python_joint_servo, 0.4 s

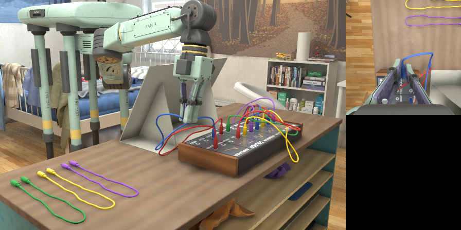R joints 50 113 -93 54 100 -102 93, 819 -273 158, 0 -18 -98, -100 0 0, 10. Torso joints 600. Base. Camera 1338 -927 368, -64 73 -24, 76 65 0
arm.servo_j([0.872, 1.974, -1.619, 0.946, 1.747, -1.778, 1.632])
arm.gripper.move(0.010)
torso.move(0.600)
base.move(0.000, 0.000, 0.000)

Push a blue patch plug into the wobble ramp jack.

arm.servo_j([0.871, 2.045, -1.923, 1.087, 1.969, -1.525, 1.677])
arm.gripper.move(0.006)
torso.move(0.599)
